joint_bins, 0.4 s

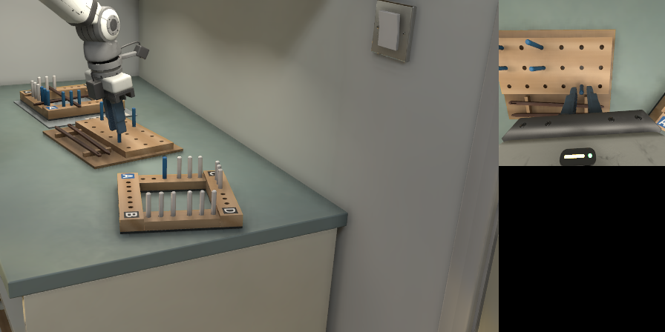R joints -30 39 84 -5 47 23, 630 310 861, 18 2 -98, 17 -98 1, 18. Torso joints 396. Base. Camera 107 -962 1303, 53 77 -36, 83 -55 5

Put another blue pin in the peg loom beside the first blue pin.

128 128 128 128 128 128 0 128 128 128 128
